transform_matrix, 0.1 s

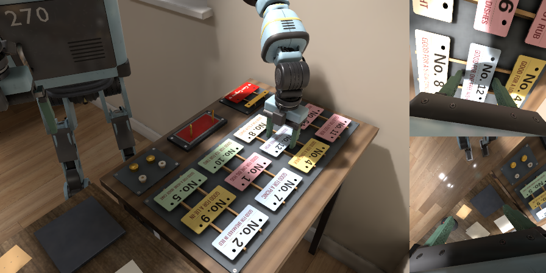R 425 -80 255, 0 0 -100, 0 100 0, 110. L 373 544 19, 0 1 -100, 87 50 0, 68. Base. Camera 976 110 627, -73 24 -64, 32 95 -2
right matrix: -1.000 0.000 0.000 0.425 0.000 1.000 0.000 -0.080 0.000 0.000 -1.000 0.255; gripper: 0.110
left matrix: -0.496 0.868 0.000 0.373 0.868 0.496 0.007 0.544 0.006 0.003 -1.000 0.019; gripper: 0.068
base: 0.000 0.000 0.000

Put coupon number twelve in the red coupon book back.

left matrix: -0.504 0.864 0.000 0.373 0.864 0.504 0.007 0.544 0.006 0.003 -1.000 0.019; gripper: 0.051
